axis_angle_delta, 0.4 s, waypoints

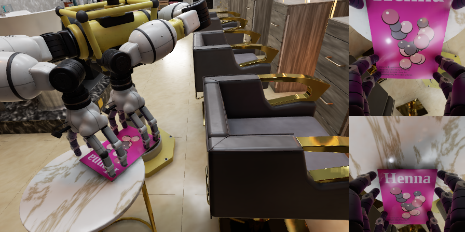R 580 -458 106, 0 0 -100, -98 -21 0, 184, tips 29 -105 234, 29 105 235, -29 105 235, -29 -104 235. L 541 -272 88, 0 0 -100, -98 -20 0, 169, tips 29 98 235, 29 -97 235, -29 -97 235, -29 99 234. Camera 1274 -616 662, -66 52 -54, 67 74 -10

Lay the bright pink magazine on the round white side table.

right position: 0.0 -0.1 -1.1; rotation: 0.19 -0.97 -0.16 0.1; gripper: 18.4; thumb: 0.0 0.0 0.0; index: 0.0 0.0 0.0; middle: 0.0 0.0 0.0; ring: 0.0 0.0 0.0
left position: 0.0 -0.1 -0.4; rotation: -0.98 -0.19 0.00 0.5; gripper: 15.5; thumb: 0.0 -3.3 0.2; index: 0.0 5.2 0.1; middle: 0.0 5.2 0.1; ring: 0.0 -5.5 0.1
